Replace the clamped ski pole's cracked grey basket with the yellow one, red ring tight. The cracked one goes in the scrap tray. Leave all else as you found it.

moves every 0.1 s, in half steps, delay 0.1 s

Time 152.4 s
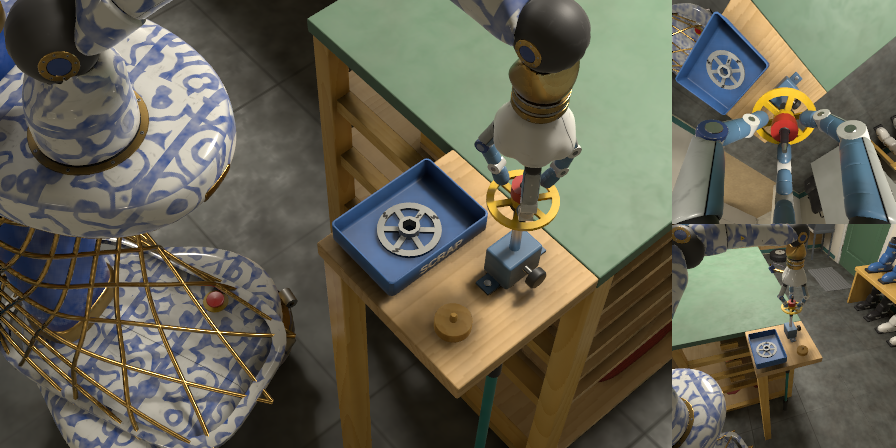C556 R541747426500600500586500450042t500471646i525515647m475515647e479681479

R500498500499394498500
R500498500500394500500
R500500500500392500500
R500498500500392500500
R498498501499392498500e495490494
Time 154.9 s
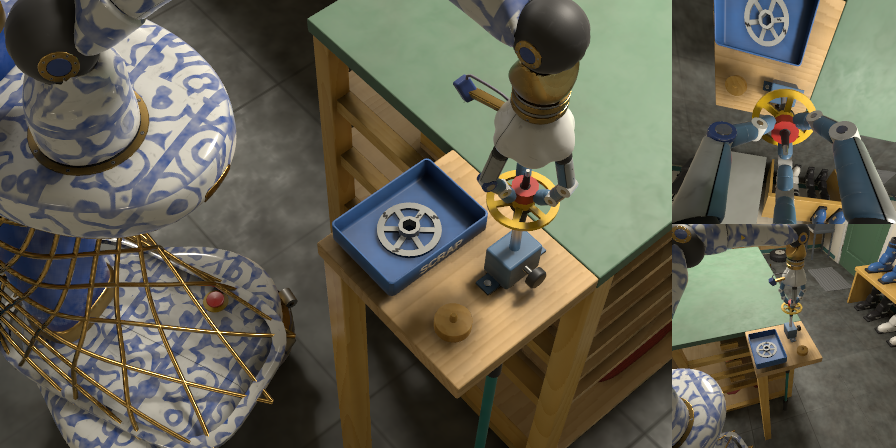C556 R541747426500600500596500528024t500481645i519509646m484511646e479680479

R499498498500602500500
R502498499501602502500
R500498497501602502500
R500498497500602500500i462483471m533478473
R500498497500602500500
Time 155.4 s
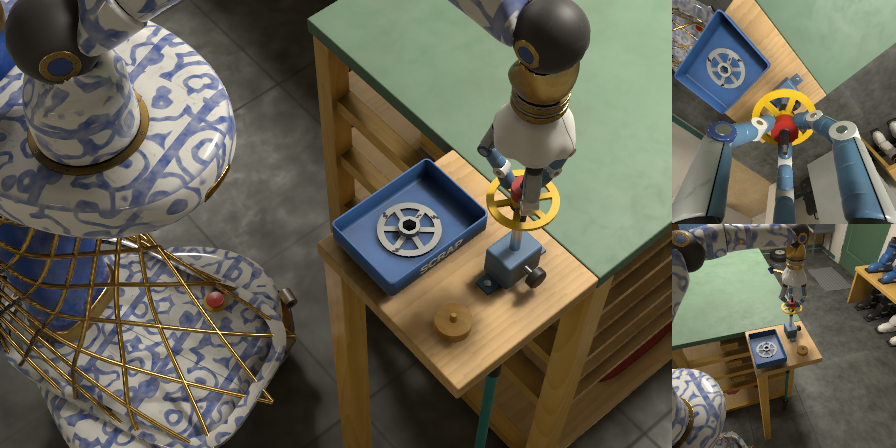C556 R541747426500600500577500436024t500480646i519509646m484511646e481684481

R500498497501602502500
R500498497501604502500
R499498496498604501500
R499498496498602501500
R499498496500602500500
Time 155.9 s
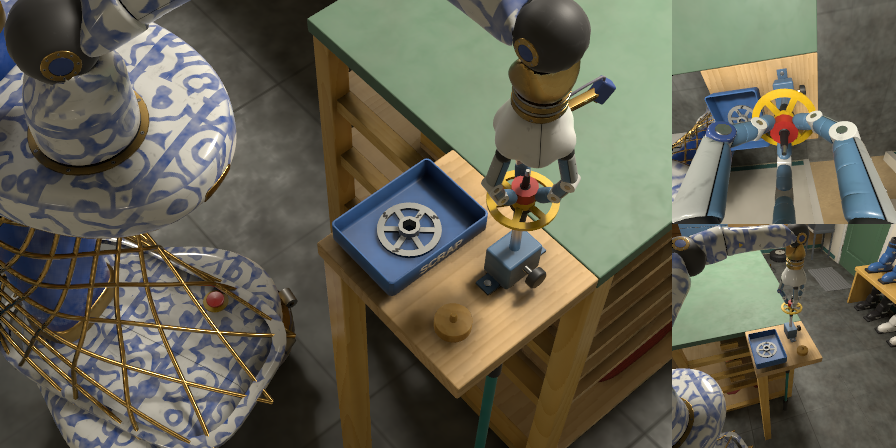C556 R542747426500600500490500400024t500480646i518509646m483510646e482688483

R499498496500602500500
R499498496501602502500
R499498496501602502500
R498498497500602500500e502498499
R498498497500604500500
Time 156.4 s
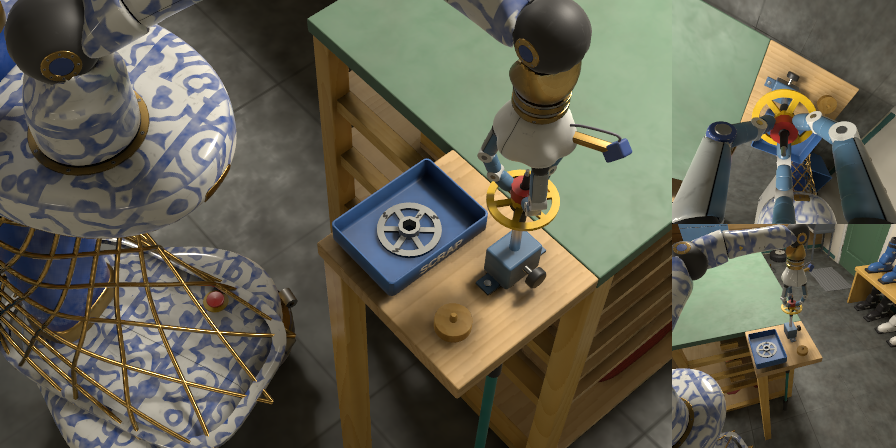C556 R542747426500600500412500452024t500480646i518509646m483510646e484692483

R498498494501592502500t501529482i462484472m533477472
R498498494501574502500
R496498495498548501500i460488472m530473473e499494498
R496498495498522501500t501528483i459489472m528470473
Rt501528483i458491472
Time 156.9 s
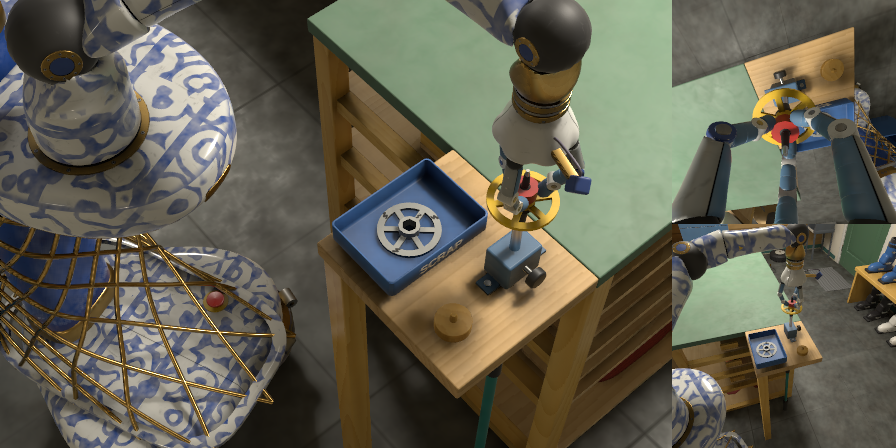C556 R542747427500600500401500515024t500481645i521504645m487515645e484692484

Rt501528483i457492472m526468474
hold
R495498494500516500500t501528483i457493472m525467473
R495498494500544500500
R496498495500546500500t501529482i456494471m525466472
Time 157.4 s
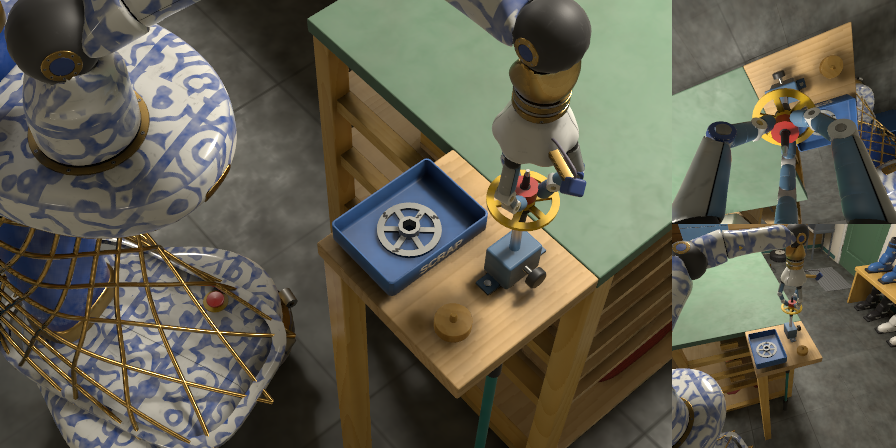C556 R542747426500600500403500524024t500481645i521504645m487515646e483691484

R498498497501526502500t501529482i458496472m526464471
Rt501529482i460499474m526462470
Rt501528482i460500474m526461470
Rt501528482i460501474
Rt501529482m525460469
Rt501522488i467500482m523466477
Rt500508497i489498496m510489495
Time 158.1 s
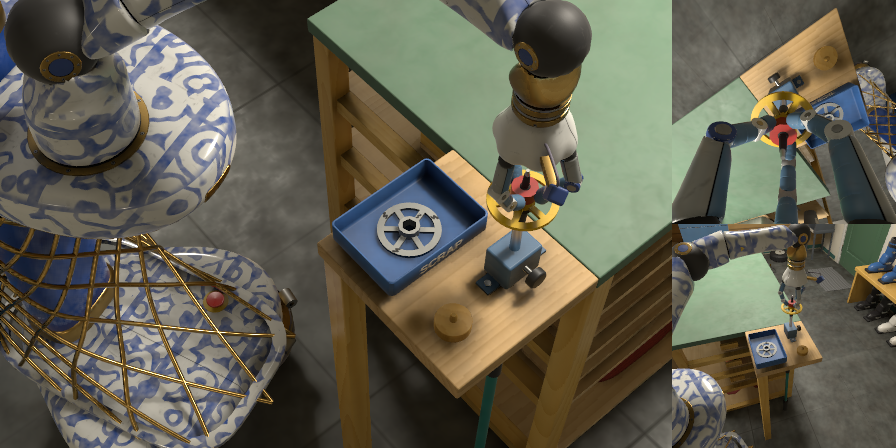C556 R541747426500600500408500540023t500481645i517502645m485517646e484692483

R498496501499504498500t500499500i501500500m500500501
R498498501t500499500i500501500m499500500
R498498501t500499499i500502499m498500499
R500490500500500500500t500499499i500503499m497500499
R500478500t500495500i504506500m493501500
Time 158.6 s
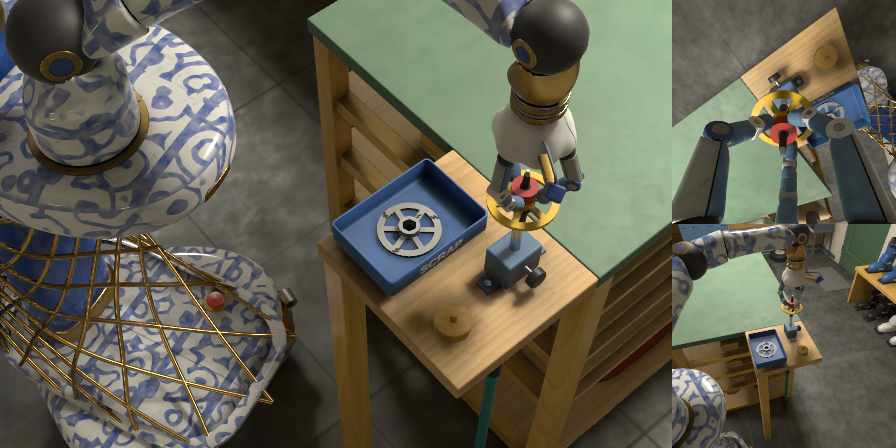C556 R541747426500600500409500541029t500478646i520502645m484518646e484692484

R498458501t500489501i510511501m488502501
R497440500499498498500t500495501i505509502m495497501
R491430502497492492500t500493501i506508501m494498500
R485426504495486484500t500490501i507507501m491501500
R478434507491480476500t500485500i512508500m487506500
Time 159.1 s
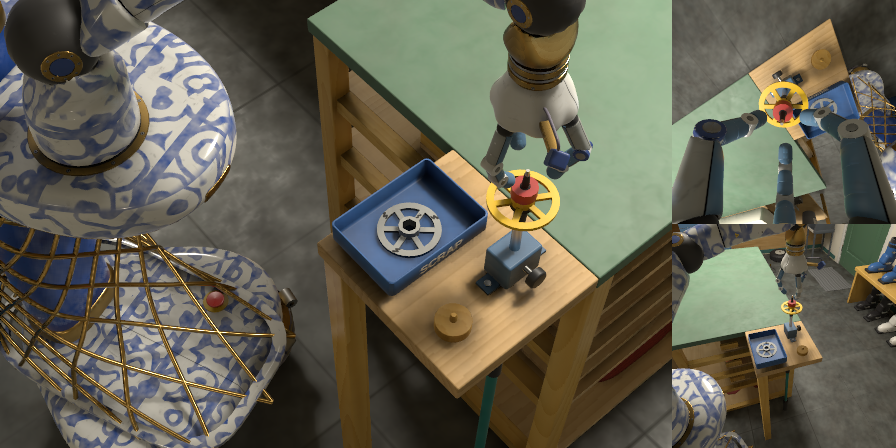C556 R540732426505600498407505537047t500468647i528514647m474517647e481686483

R471444508486474470500t500483500i514509500m485508500
R466450509482470468500t500483500i516510500m484509500e445458575
R465454510481470467500t500483500i516510500m484509500e442462572
R467462511481472469500t500488500i512508500m487507500
R472468507480478475500
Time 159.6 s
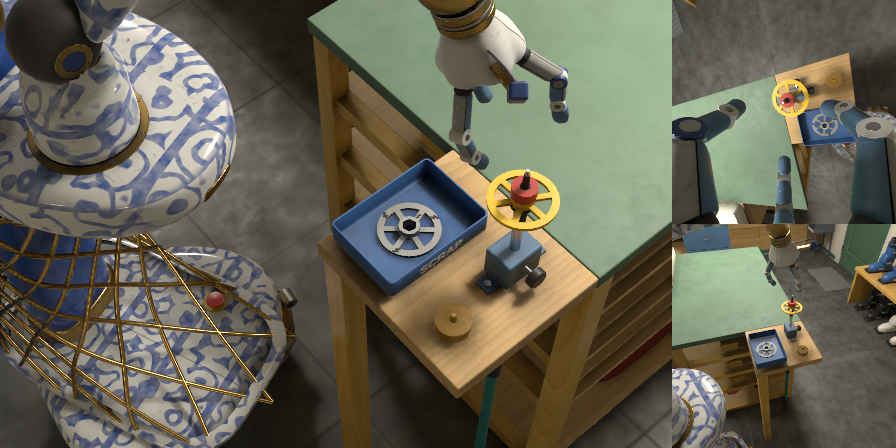C556 R533718429536593490407537509099t500441647i549528647m451529647e468673501

R481476505485484484500
R490484503490490490500
R496492501
hold
R499500498500500500500
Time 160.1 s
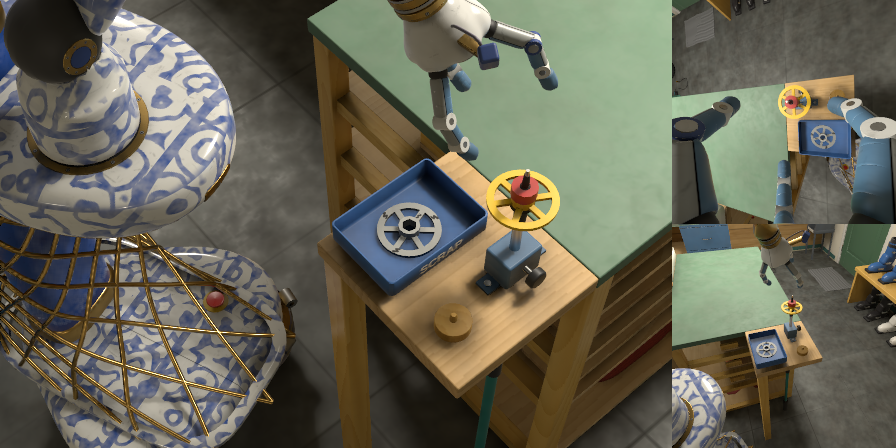C556 R529713430548587485412547494109t500437647i554531647m446532647e458668509

hold
R500500500
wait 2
R500500500
R501500502
hold
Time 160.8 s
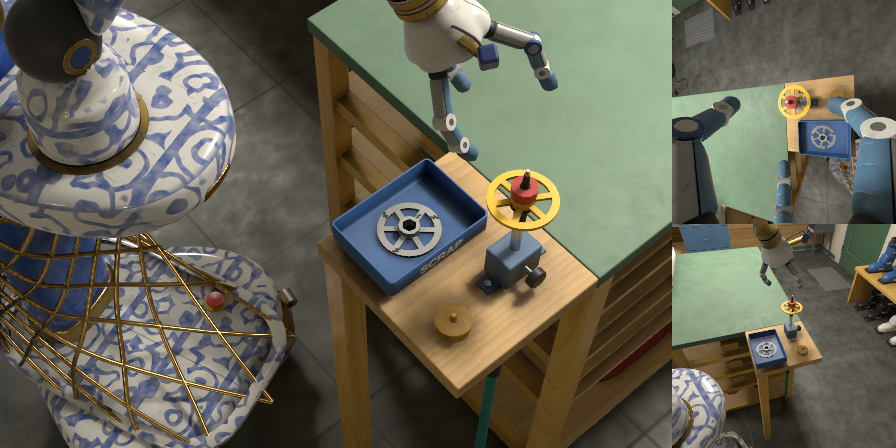C556 R529713430548587485412548494109t500437647i554531647m446532647e458668509

hold
R500500500
hold
hold
hold
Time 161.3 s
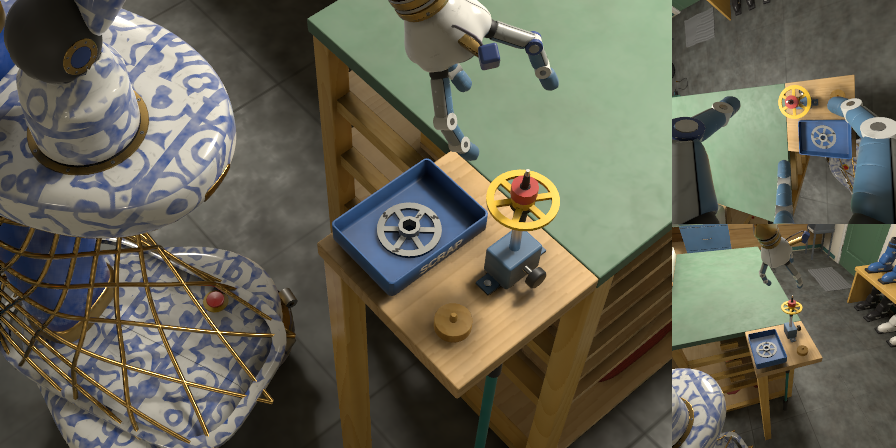C556 R530713430548587485412548494109t500437647i554531647m446532647e458668509

hold
hold
hold
hold
hold
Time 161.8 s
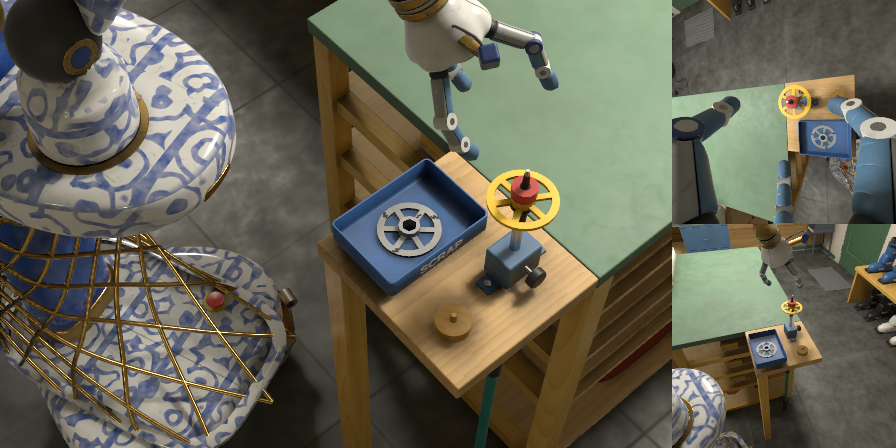C556 R530713430548587485412548494109t500437647i554531647m446532647e458668509

done
